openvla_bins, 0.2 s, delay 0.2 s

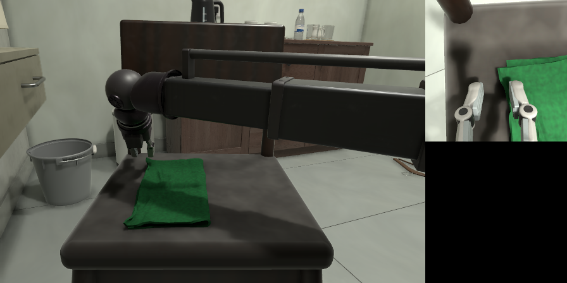R -167 25 678, -4 62 79, 100 2 4, 26. Camera 755, 3 -95 -32

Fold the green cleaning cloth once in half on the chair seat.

129 133 132 109 138 113 93
